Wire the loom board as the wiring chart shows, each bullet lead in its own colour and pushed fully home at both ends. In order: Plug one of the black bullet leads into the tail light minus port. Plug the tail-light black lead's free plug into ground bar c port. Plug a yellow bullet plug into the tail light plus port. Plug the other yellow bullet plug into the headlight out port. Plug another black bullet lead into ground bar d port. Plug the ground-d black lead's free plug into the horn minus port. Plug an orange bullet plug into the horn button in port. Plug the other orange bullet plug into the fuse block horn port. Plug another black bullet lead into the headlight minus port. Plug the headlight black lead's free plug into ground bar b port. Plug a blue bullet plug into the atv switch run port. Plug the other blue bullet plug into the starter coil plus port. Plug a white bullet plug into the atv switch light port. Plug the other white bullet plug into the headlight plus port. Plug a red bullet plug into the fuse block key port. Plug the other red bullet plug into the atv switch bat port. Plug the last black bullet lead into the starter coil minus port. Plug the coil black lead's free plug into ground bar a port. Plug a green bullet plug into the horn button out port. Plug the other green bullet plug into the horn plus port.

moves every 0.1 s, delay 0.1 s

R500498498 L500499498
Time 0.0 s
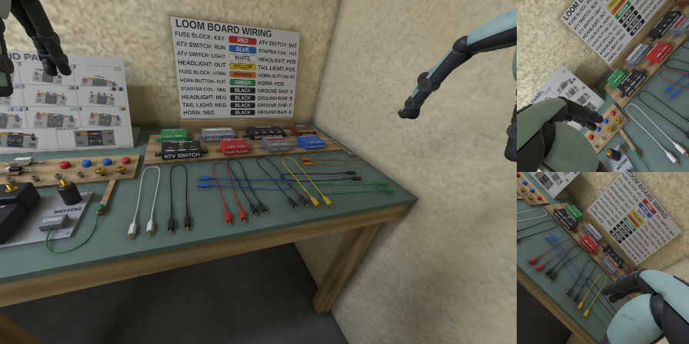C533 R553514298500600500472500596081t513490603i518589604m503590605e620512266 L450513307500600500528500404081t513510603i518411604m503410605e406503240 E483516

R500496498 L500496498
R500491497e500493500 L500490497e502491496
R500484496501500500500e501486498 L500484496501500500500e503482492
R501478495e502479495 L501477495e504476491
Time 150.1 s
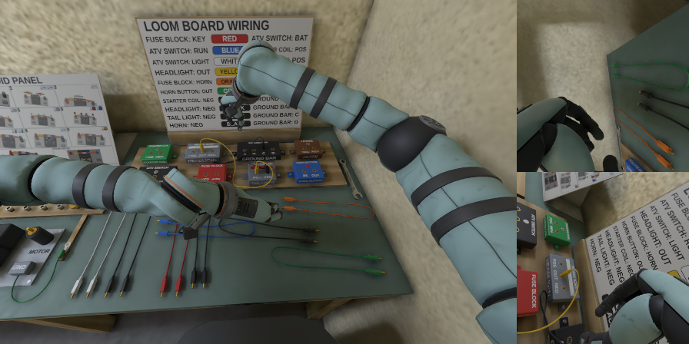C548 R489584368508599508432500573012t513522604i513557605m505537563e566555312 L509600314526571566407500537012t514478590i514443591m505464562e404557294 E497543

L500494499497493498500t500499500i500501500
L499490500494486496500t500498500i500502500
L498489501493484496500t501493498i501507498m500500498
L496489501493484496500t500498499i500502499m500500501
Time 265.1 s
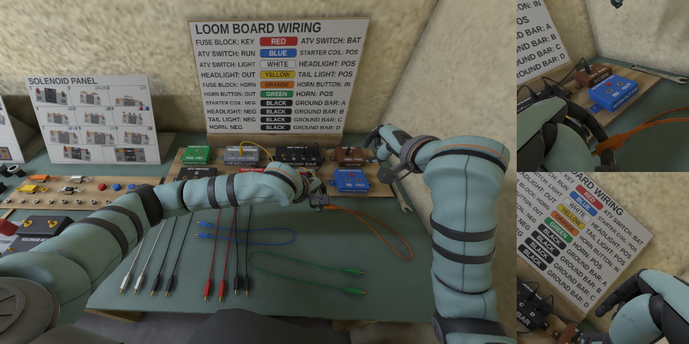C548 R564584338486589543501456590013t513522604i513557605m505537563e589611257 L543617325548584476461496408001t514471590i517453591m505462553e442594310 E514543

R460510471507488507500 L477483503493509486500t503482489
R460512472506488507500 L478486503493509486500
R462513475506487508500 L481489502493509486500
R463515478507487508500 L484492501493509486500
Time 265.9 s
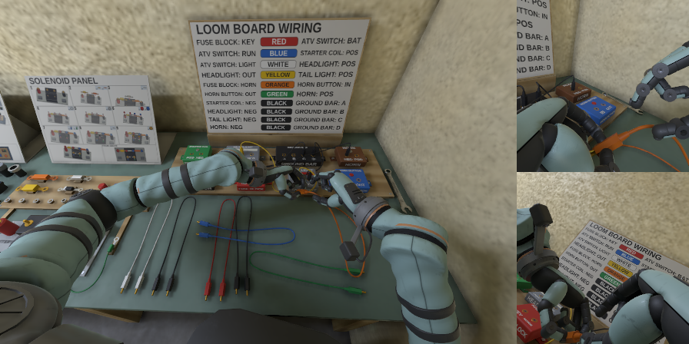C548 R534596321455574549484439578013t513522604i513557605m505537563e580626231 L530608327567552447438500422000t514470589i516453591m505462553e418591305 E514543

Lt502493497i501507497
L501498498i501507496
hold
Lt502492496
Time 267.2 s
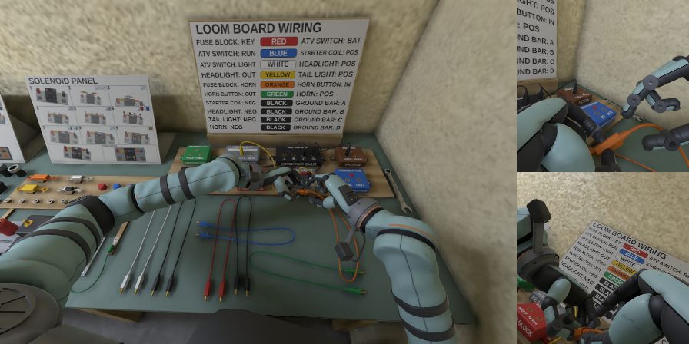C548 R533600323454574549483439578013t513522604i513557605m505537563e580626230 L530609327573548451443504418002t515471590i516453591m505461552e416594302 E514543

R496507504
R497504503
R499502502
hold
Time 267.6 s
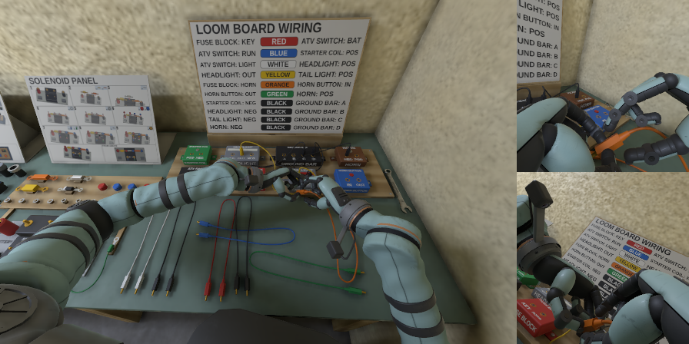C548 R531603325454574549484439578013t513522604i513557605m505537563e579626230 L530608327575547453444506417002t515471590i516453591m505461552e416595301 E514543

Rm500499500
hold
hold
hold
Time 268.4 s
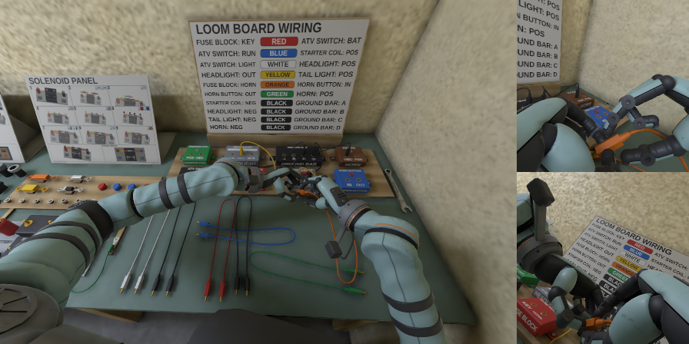C548 R531604325454574549483439578008t513524604i513554605m505536563e579626230 L530608327575547453444506417002t515471590i516453591m505461552e416595301 E514543

Ri501495500
Rt500504500i500499500
Rt500504500
Rt500504500
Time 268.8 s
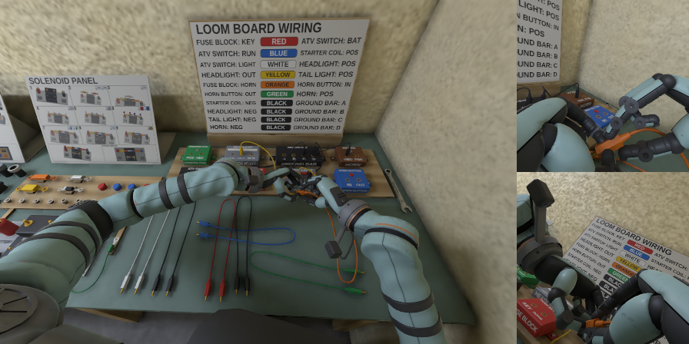C548 R530604325454574549484439578003t513528604i513550606m505536563e579626230 L530608327575547453444506417002t515471590i516453591m505461552e416595301 E514543

Rt500501500i501495499
Rt501506498i502489497m500500498
Rt501511496i503485495m500500497
Rt501512496i502485495
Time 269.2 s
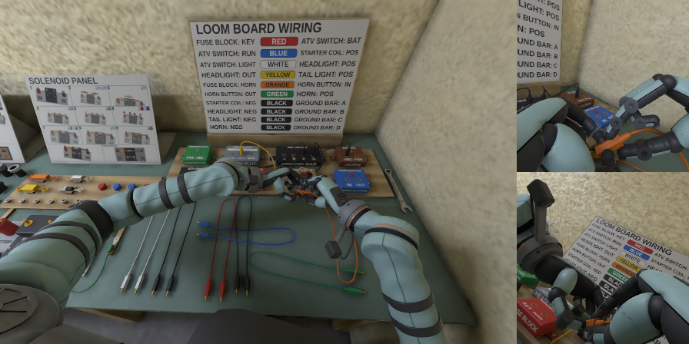C548 R531604325454574549484439578001t513529605i513550606m505536562e579626230 L530608327575547453444506417002t515472590i516453591m505461552e416595301 E514543

Rm500500497
Rm500500497
hold
Rt501512496i503486495m500500497 Lt502493497i501505498
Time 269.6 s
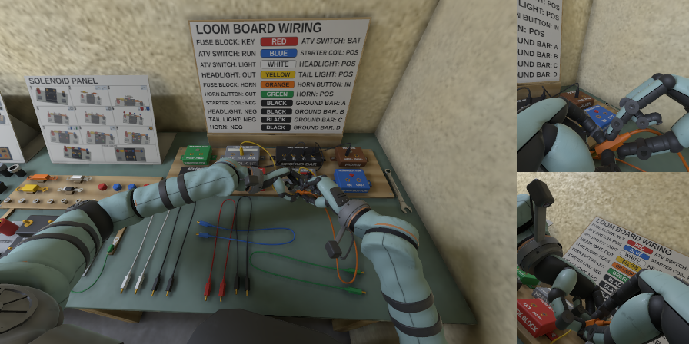C548 R530604325454574549484439578000t513530604i513549606m505537559e579626230 L530608327575547453444506417002t515472590i516453591m505461552e416595301 E514543

Lt500498499i500502499
Lt500501500i500499500
Rm500500497 Lt500501500
Lt501501499i500498500
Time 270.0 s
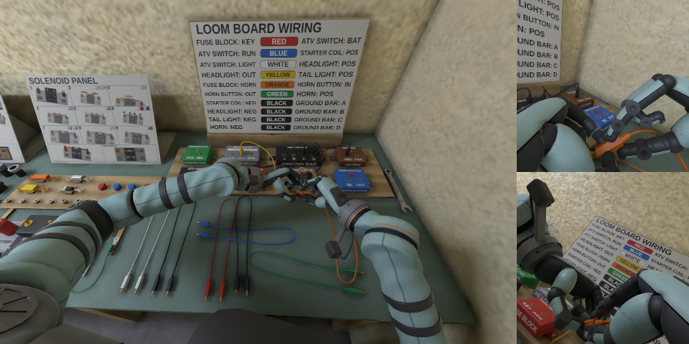C548 R531604325454574549484439578000t513529604i515548606m505537556e579626230 L530608327575547453444506417004t514474591i516452591m505461552e416595301 E514543

Lt501502499i500497500
Lt500505499i499492500m500501502
Rm500501499 Lt500506500m500502506
Lt499504501m500502506
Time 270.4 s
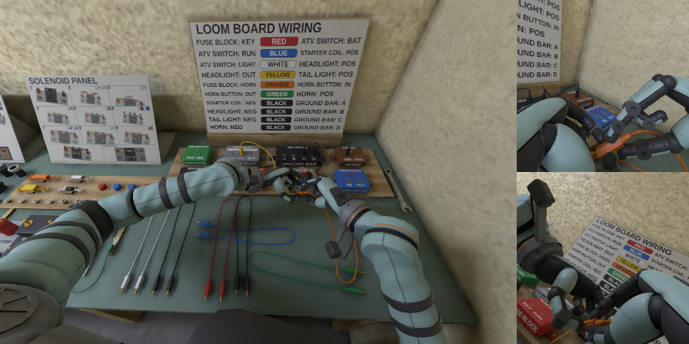C548 R530604325454574549484439578000t512529604i515548606m505537554e579626230 L530608327575547453444506417010t515477590i515447591m505462553e416595301 E514543

Lt500500501m500500505
Lm500500505
Lm500500504
hold
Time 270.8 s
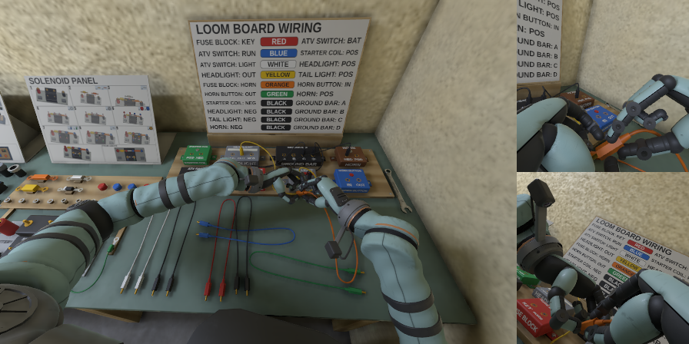C548 R530604325454574549484439578001t512529604i516548606m505538553e579626230 L530608327575547453444506417012t514479591i515444591m505463560e416595301 E514543

Lm500500502
R501497499 L499499499
R505490499498501498500 L494499502
R511483500495502495500 L486499505
R516481505491504492500 L476497504
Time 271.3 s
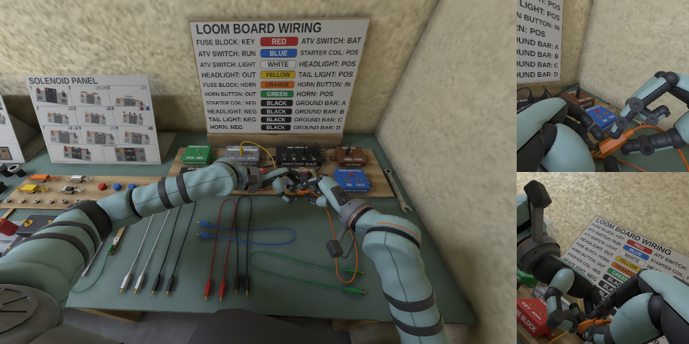C548 R531602325455575548483440578001t512529604i516548606m505538553e579626231 L529608328575547453444506417012t514478591i515444591m505463562e415594301 E514543

R521482511489505490500 L467494499
R525486516488505488500 L462490491
R529489520488505488500 L461486483
R532493523488506488500 L463484475
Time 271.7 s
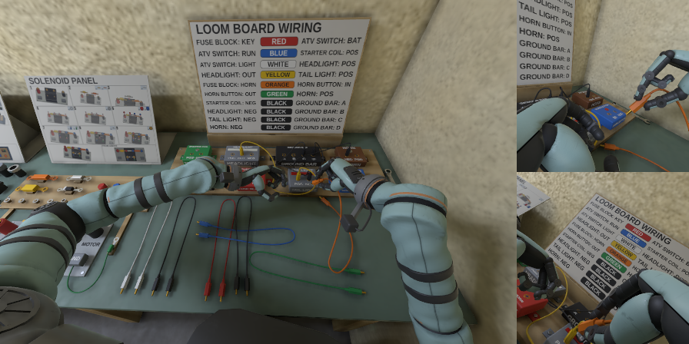C548 R541596329470588538481456588001t512529604i516548606m505538553e584619247 L516606327575547453444506417012t514478591i515444591m505463562e404590296 E514543

R533498525488506488500 L469484473
R533502526488505488500e509477528 L482489482
R532507527489506488500 L495495492
R530513527489506488500
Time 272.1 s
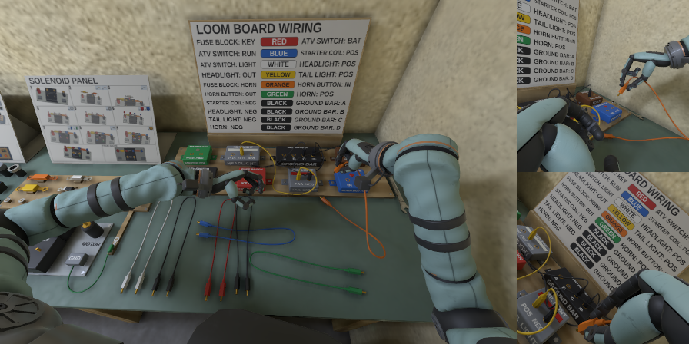C548 R556596340488597522482476595001t512529604i516548606m505538553e590609261 L503601319575547454445507417012t514478591i515444591m505463562e391582287 E514543

R528517525488505488500
R524523520490504490500
R518528516493504492500
R512529510496502495500
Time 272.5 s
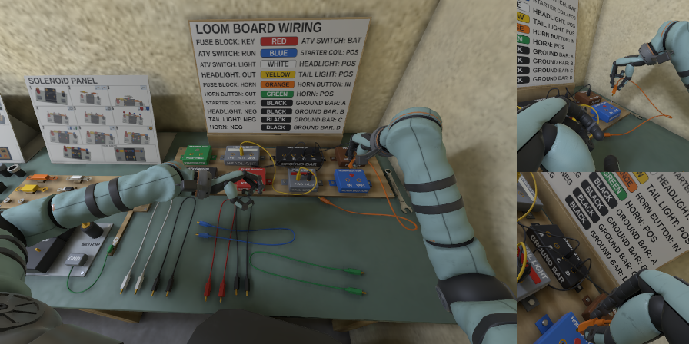C548 R568604351506600505487496599001t512529604i516548606m505538553e592601269 L502601318575547453444506417012t514478591i515444591m505463562e391582287 E514543

R506527504
R503517501
hold
hold
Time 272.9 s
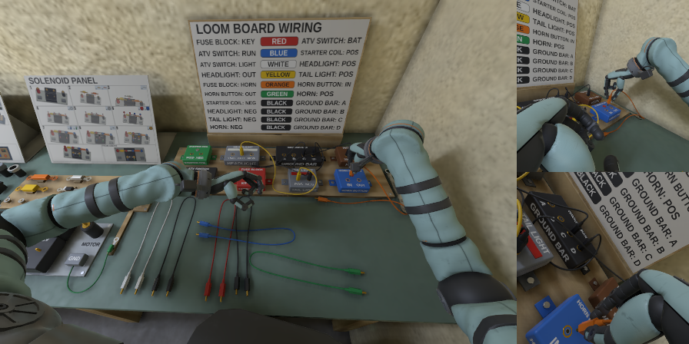C548 R572615354510599501489501599001t512529604i516548606m505538553e592602268 L502601318575547453444506417012t514478591i515444591m505463562e391582287 E514543

hold
hold
hold
hold
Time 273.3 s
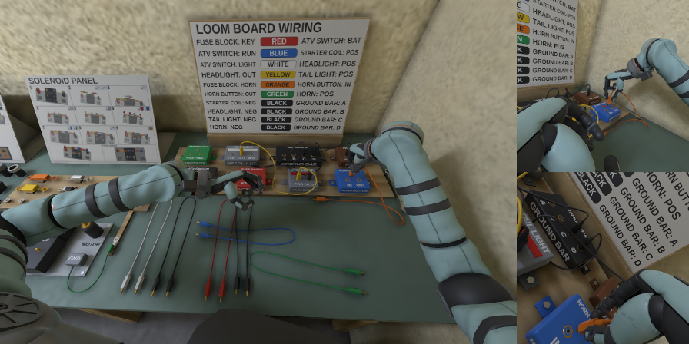C548 R572615354510599501489500599001t512529604i516548606m505538553e592602268 L502601318575547453444506417012t514478591i515444591m505463562e391582287 E514543

R501498498
hold
hold
hold
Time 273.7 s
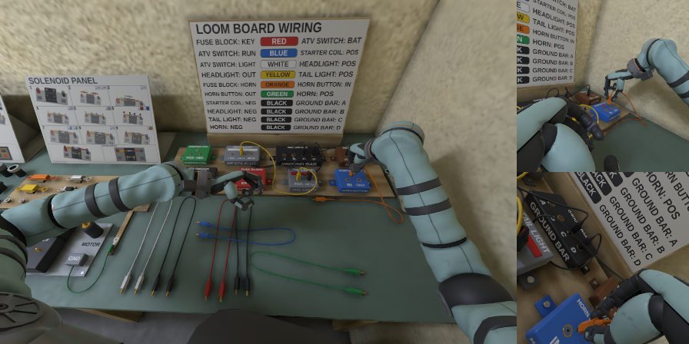C548 R572615354510599501489500599001t512529604i516548606m505538553e592602267 L502601318575547453444506417012t514478591i515444591m505463562e391582287 E514543

hold
hold
hold
hold
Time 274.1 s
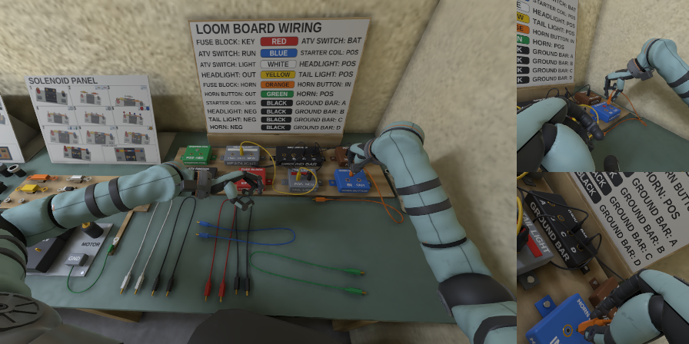C548 R572615354510599501489500599001t512529604i516548606m505538553e592602267 L502601318575547453444506417012t514478591i515444591m505463562e391582287 E514543

hold
hold
hold
hold
